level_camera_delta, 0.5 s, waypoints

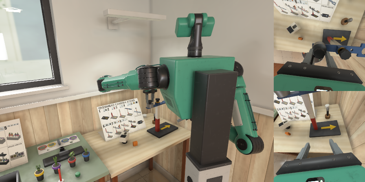R 342 570 1204, -54 64 55, 72 0 70, 69. L 97 438 1285, -1 100 1, 85 1 53, 44. Base. Camera 766, -1 26 96, 100 3 0

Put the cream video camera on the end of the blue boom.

R500500500 L501500500500539500503 B500500500
